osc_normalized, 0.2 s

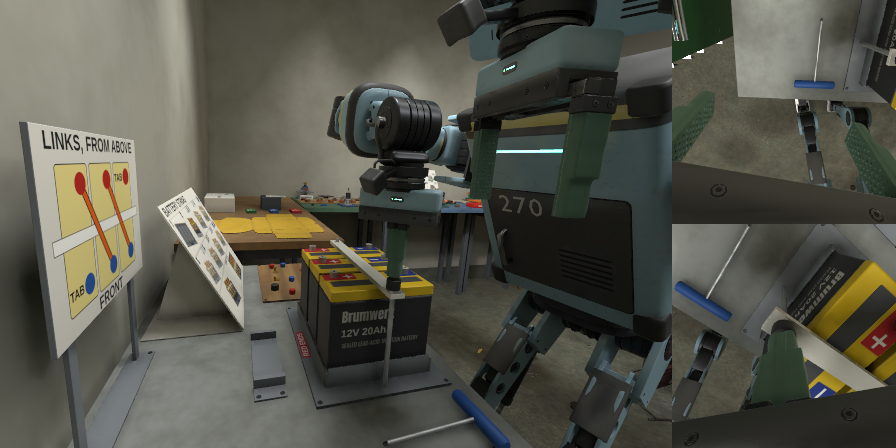R 465 -1 202, 0 0 -100, 65 -76 0, 0. L 471 176 334, -1 0 -100, -34 -94 0, 110. Base. Camera 751 364 352, -44 -88 -19, -90 44 5

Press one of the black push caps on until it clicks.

[0.000, 0.000, -0.018, 0.000, 0.000, 0.000, 1.00, 0.000, 0.000, 0.000, 0.000, 0.000, 0.000, -0.99, 0.000, 0.000, 0.000]
